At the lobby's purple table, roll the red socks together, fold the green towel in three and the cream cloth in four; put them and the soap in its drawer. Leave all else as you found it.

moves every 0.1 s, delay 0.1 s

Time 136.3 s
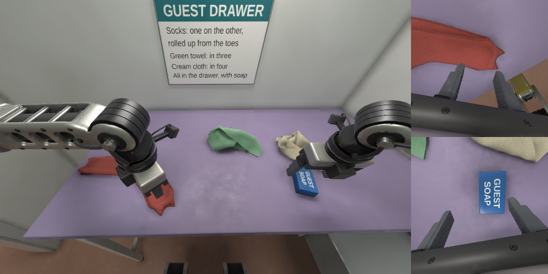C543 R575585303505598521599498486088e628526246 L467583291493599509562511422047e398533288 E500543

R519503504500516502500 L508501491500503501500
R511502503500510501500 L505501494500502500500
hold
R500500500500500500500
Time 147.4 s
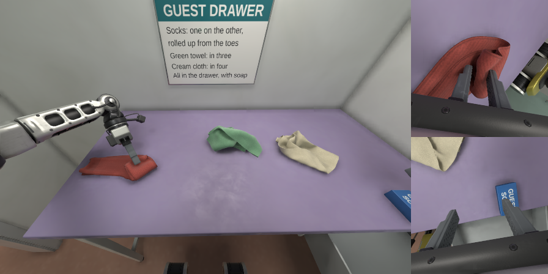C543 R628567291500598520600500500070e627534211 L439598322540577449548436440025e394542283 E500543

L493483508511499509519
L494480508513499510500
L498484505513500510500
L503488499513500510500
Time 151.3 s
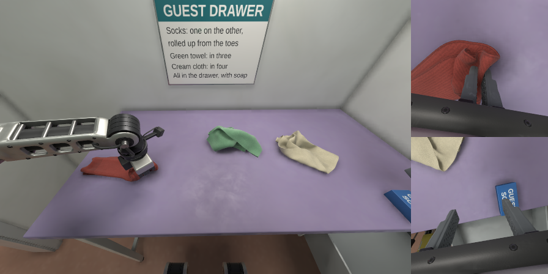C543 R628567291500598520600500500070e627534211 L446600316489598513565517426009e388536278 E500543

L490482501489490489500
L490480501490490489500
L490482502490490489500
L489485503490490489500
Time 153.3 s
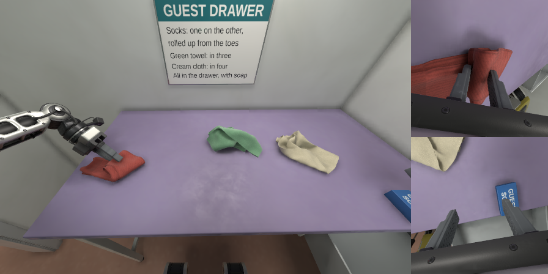C543 R628567291500598520600500500070e627534211 L421596324559579483576439477028e379539263 E500543

L492483503505510514500
L495485502505509515500
L501488501505505516500
L507490500505500516500e499488500
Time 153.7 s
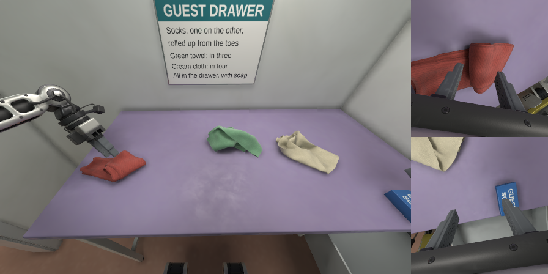C543 R628567291500598520600500500070e627534211 L419589325537591483584459464052e379534265 E500543

L511492500506498516500
L513493499507498516500
L514493499507498516500
L514493499506498517500
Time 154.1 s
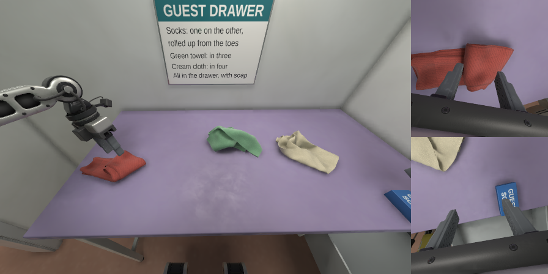C543 R628567291500598520600500500070e627534211 L424586324516598493591482463052e379531265 E500543

L514493499506498517500
L515493500506498516500
L514493499506498516500
L513494499506499516500
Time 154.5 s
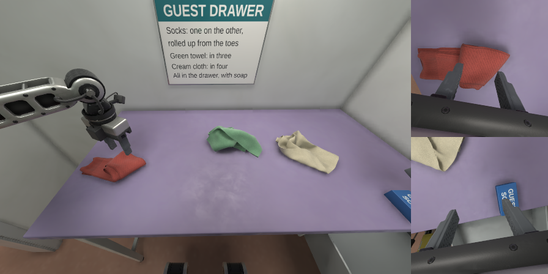C543 R628567291500598520600500500070e627534211 L431583324488599504593513467052e384528274 E500543

L508496499504499510500
hold
L500500500
hold
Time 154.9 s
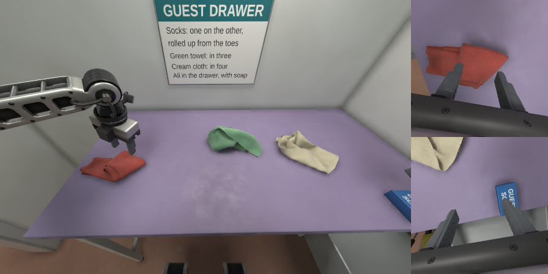C543 R628567291500598520600500500070e627534211 L433581324479597507592523468052e387528277 E500543

hold
hold
L500509497500507500500
L500517494500514500500
L499519492500517500500
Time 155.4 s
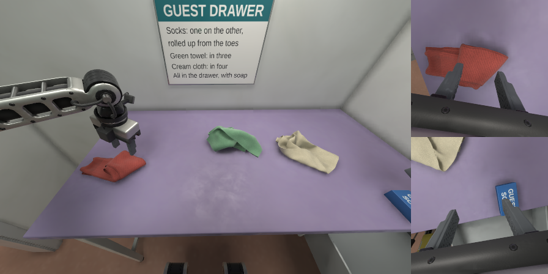C543 R628567291500598520600500500070e627534211 L433583324479597508591522464052e386528276 E500543

L499519493500517500500
L500519493500516500500
L500519493500516500500
L500518495500513499500
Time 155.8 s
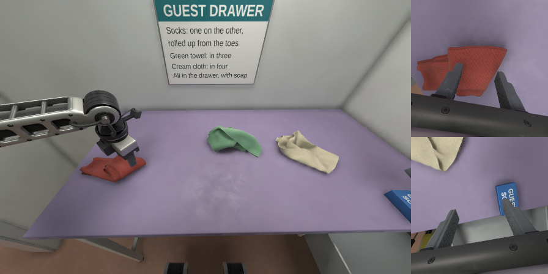C543 R628567291500598520600500500070e627534211 L433593320482597513577522440052e383532272 E500543

L500517496500508499500
L500516498500504500500e499501499
L500515499
L500509500
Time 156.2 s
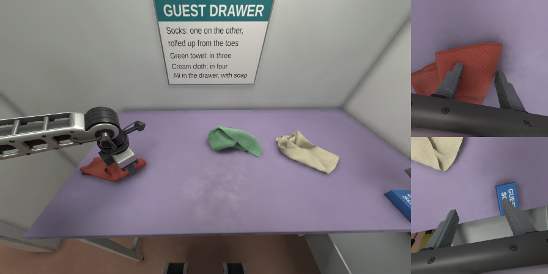C543 R628567291500598520600500500070e627534211 L433600319484598515569522432052e382533271 E500543

hold
hold
L500502500500500500460
L500502500500500500460
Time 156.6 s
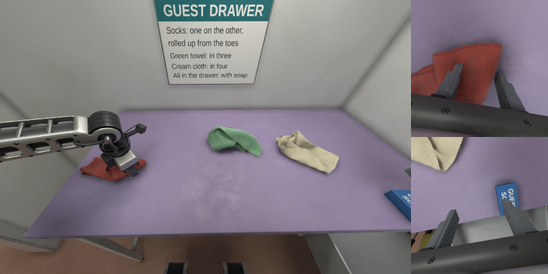C543 R628567291500598520600500500070e627534211 L433601319484597516570523432047e382533271 E500543

L500503499499500499490
L500504499499500499493
L499503500500499500490
L500503500499499500492
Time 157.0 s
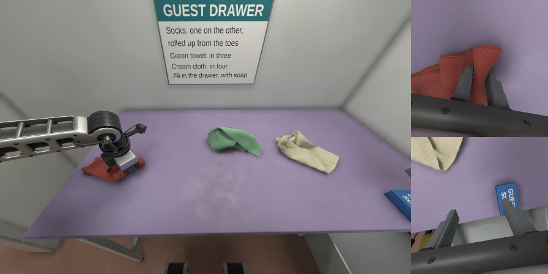C543 R628567291500598520600500500070e627534211 L433601319484597516569523432017e382533271 E500543

L500503499499500499494
L500503499499500499495
hold
hold
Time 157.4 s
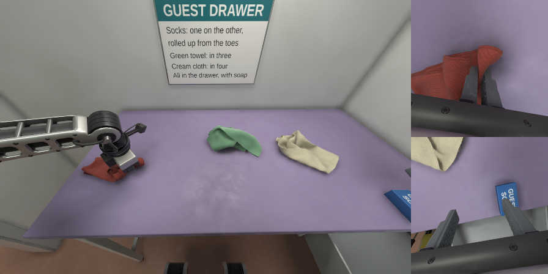C543 R628567291500598520600500500070e627534211 L433601319484597516570523432008e382533271 E500543

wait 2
L494492499496495495500
L489481499493490490500
L486476500492488488500
L486474500492488488500
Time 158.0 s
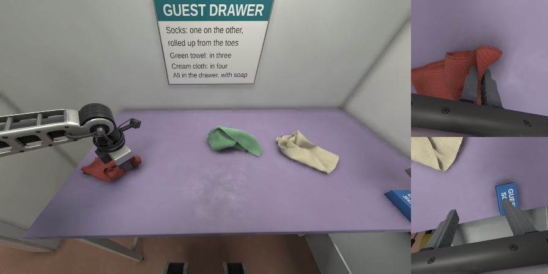C543 R628567291500598520600500500070e627534211 L430595319492599508577511438008e379531266 E500543

L486476501491488488500
L485480502491488488500
L483485502493489488500
L481489503494489488500
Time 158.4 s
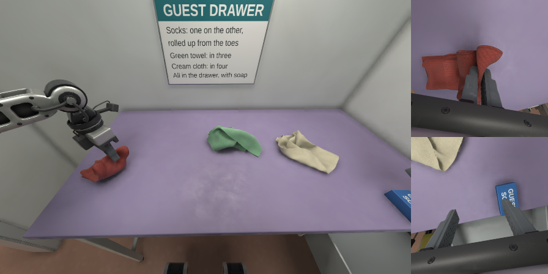C543 R628567291500598520600500500070e627534211 L423586319511599495587489453008e376529261 E500543

L479495504495488488500
L477501505495488487500
L476504505495488487500
L476507506495488487500
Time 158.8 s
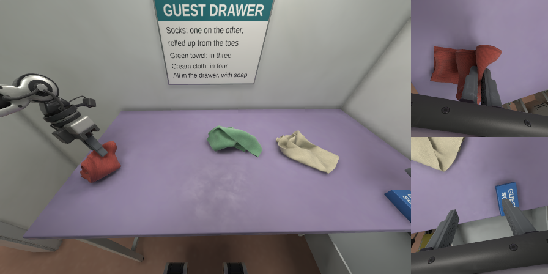C543 R628567291500598520600500500070e627534211 L413584321531595491590468470008e375530257 E500543

L478510505496489487500
L479513505498490488500
L480515505499490488500
L481517505499490488500
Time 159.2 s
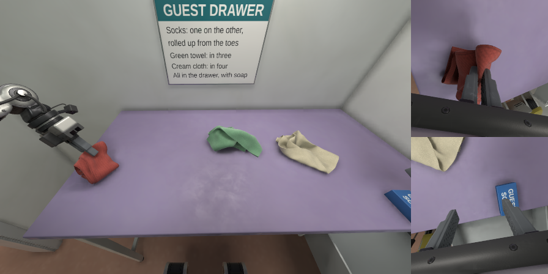C543 R628567291500598520600500500070e627534211 L404589323550586494585450487008e374533255 E500543

L482519504499490489500
L484518504499491490524
L490511503499495494500
L497503501500498498500
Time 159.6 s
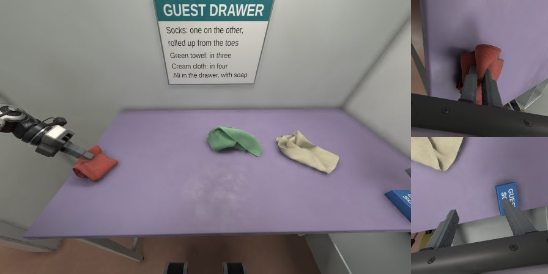C543 R628567291500598520600500500070e627534211 L396596325564577500577436499032e375537257 E500543

hold
hold
hold
hold
hold
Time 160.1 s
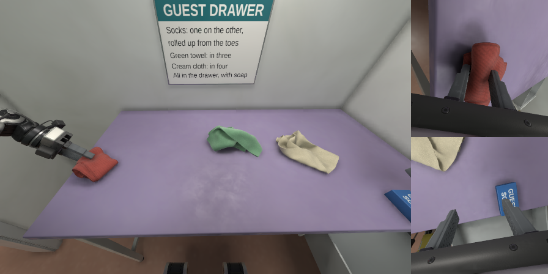C543 R628567291500598520600500500070e627534211 L396596325564577501577436499032e375536256 E500543

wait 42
L500499500500501501500
L496494500500505506500
R499500500 L492487500501509511500
R497500502 L494484501501511513500
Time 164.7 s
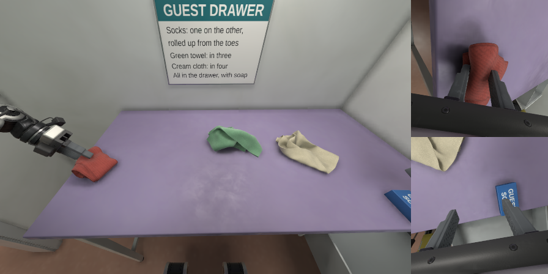C543 R628567291500598520600500500070e627534211 L394594325557582497582443493032e375535257 E500543

R492501504500499500468 L499484502501511513503
R483502508498494499500 L510485504500505513500
R475502513497488499500 L522486506500499512500e500489502
R467502517496485499500 L534487509501496511500
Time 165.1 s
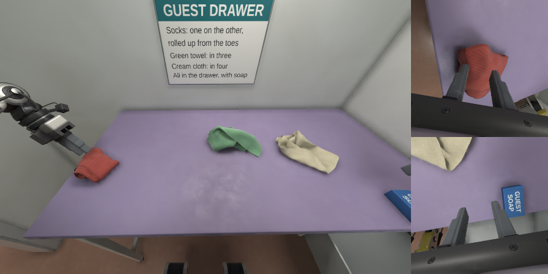C543 R621568295499598518600499510038e628532216 L398587327540592493590460486035e375531259 E500543

R462502520496483498500 L542487510501495510500
R459502521496483498500 L545487511500494510500
R458503521496483499500 L545487511500494510500
R458503521496483499500 L546487511500494510500
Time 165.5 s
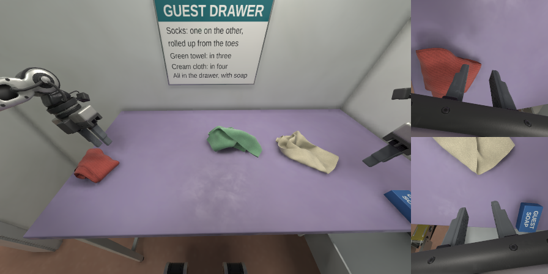C543 R605569303498599512595498532038e630529227 L415582331527596497596473492035e377529263 E500543

R458503521496483498500 L546487510500494510500
R459503521496483498500e491487544 L546488510501494510500
R461503520496483499500 L546490511501494510500e527487532
R463504520496483499500 L546492511500494509500
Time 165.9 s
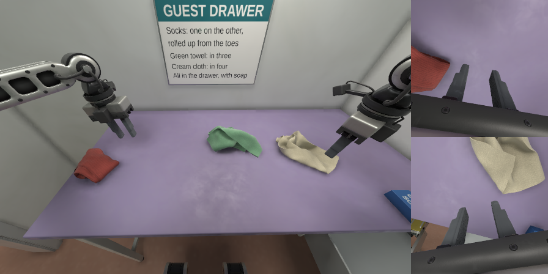C543 R585570313499600504581499558038e626522252 L438576336509600499600491502035e389524280 E500543

R465507519496484499500 L546495511500493508500
R468508518499489498500 L547499510501494504500
R471509517501494499500 L548501510501495498500
R474510517502497499500 L548504510501496495500
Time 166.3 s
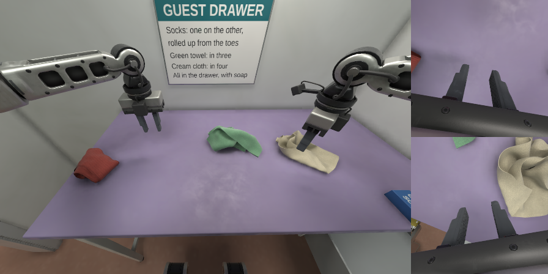C543 R570573321501600501569499572038e618520268 L459575341503600501599497511035e404522292 E500543

R477511517502497499500 L548507510501496494500
R479512515502497499500 L548508510501495494500
R480513515502498499500 L548509510501495494500
R480514515502498498500 L549510510502496494500
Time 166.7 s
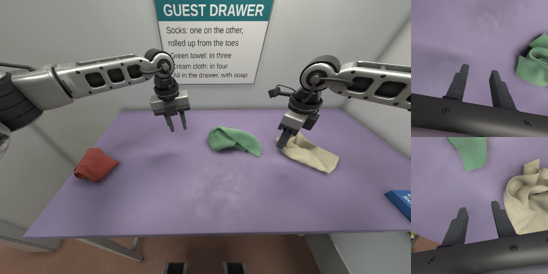C543 R560579329503600503567496575038e611521277 L481578345512599502598488518035e418525299 E500543

R480514515502497498500e483499518 L549510510502496494500
R480513515502497499500 L548510510501496495500
R481511514503497499500 L545509509501496495500
R488508508 L528506506
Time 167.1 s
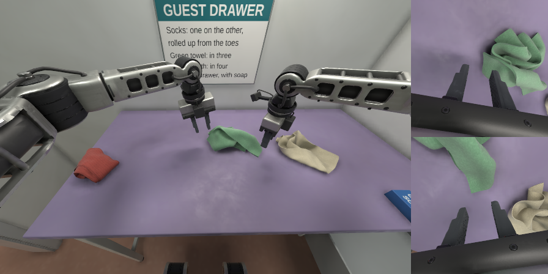C543 R551585335505600506563492577038e603521285 L502583350519598504595480524035e434528303 E500543

L508502502501499499500
hold
L499500500
hold
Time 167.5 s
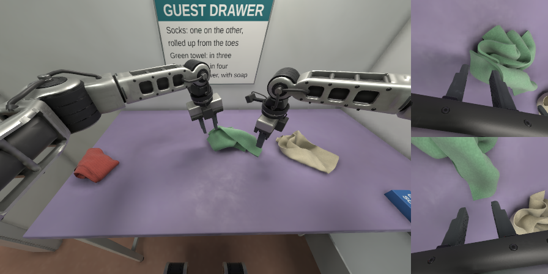C543 R550585336505600507563491577038e603521286 L504583350520598505595479525035e436529303 E500543

hold
R500517501 L500518501
R499533502 L500536502
R499534503 L500538502
R500526502 L500528501500499499500
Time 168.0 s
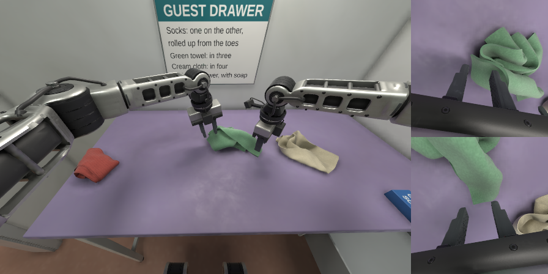C543 R550594336505600507563491577038e601526287 L504593351520598505595480525035e437535303 E500543

R500520500500500500500 L500520499
R500516500 L500515500500500500500
R500508500 L500509500
hold
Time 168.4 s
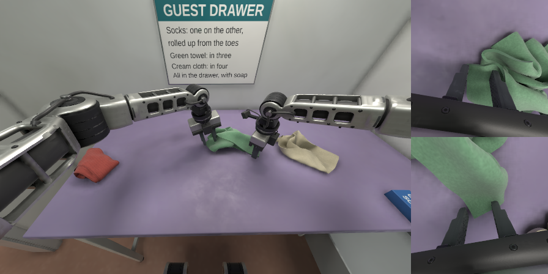C543 R550602337505600507563491577038e601529288 L504601351521598505594478525035e437538303 E500543

hold
R500502500499500500490 L500504499500500501490
R500502500499500500490 L500504499500500501490
R500502499500500500490 L500503500499500501490
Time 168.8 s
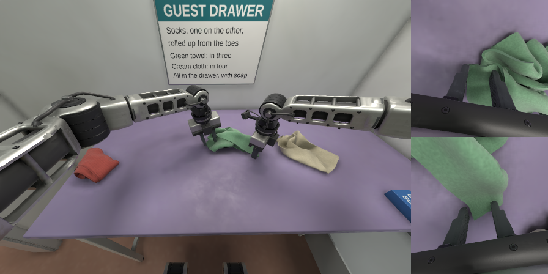C543 R550602337505600507563491577028e601529288 L504601351521598506594478525025e437538303 E500543

R500502499500500500490 L500503500499500501490
R500502499499500500491 L499503500500500501492
R500502499499500500491 L499503500500500501492
R500502499499500500492
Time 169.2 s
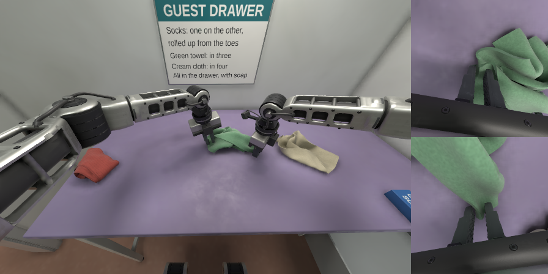C543 R550602337505600507563491577010e601529288 L505601351521598506594478525008e438538303 E500543

R500503499499500500495
hold
hold
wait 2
R500503499499500500490
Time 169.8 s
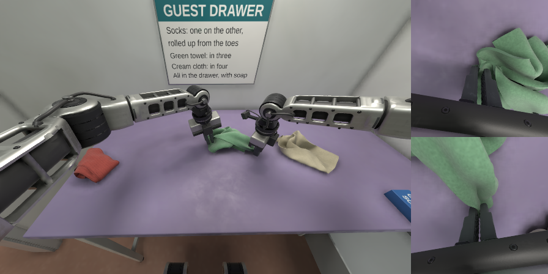C542 R550602337505600507563491577005e601529288 L505601351521598506594478525008e438538303 E500543

hold
hold
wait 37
R497489503501498499500 L494490501504507501500
R494474506503495499500 L489476503508514502500
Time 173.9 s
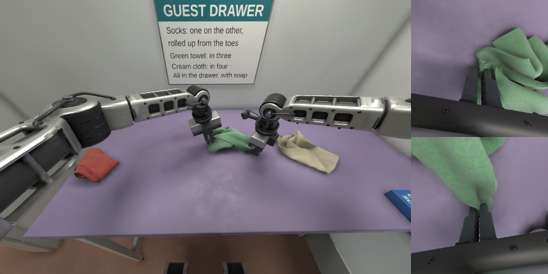C543 R550600337506599508562490578004e600528288 L504599351520598507595478521007e436537303 E500543

R491466507504494499500 L488467505509515503500
R492466507504494498500 L489466504509515503500
R493468507504494498500 L489467504509516503500
R492468507504494499500 L488468505510515502500
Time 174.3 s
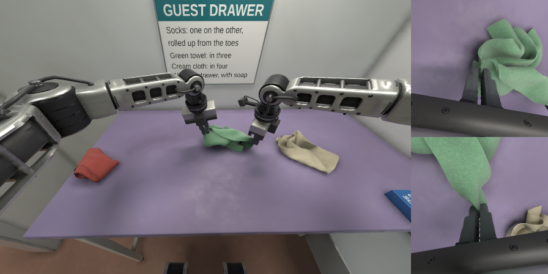C543 R546586340507599515554484583004e599522289 L499585353519597517598481495007e429529302 E500543

R491468507504494499500e494482502 L488468505510515502500
R491469508504494498500 L487469505509515502500
R491470509504494498500 L486470505509515502500
R490471510504494498500 L485472505509515503500e483484493
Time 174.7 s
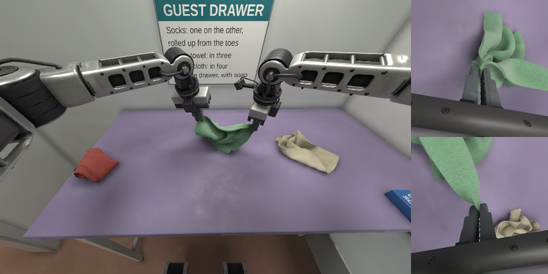C543 R542572344507597521546478586004e597515290 L493571355522594526594487470006e421522300 E500543

R489471511504494498500 L484472506509516503500
R488472511504494499500 L483472507509516502500
R487473511504494499500 L483473507510515502500
R488474512504494498500 L482474507510515502500
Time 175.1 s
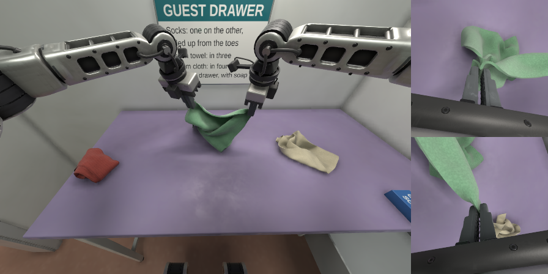C543 R537559349507596528538472588004e592510291 L485558358525590534585497447006e414517297 E500543

R487474512505494498500 L481474507509515502500
R487474512505494499500 L481475507509515502500
R487474512504494499500 L481475507510515503500
R487474512504494498500 L481474508510515503500
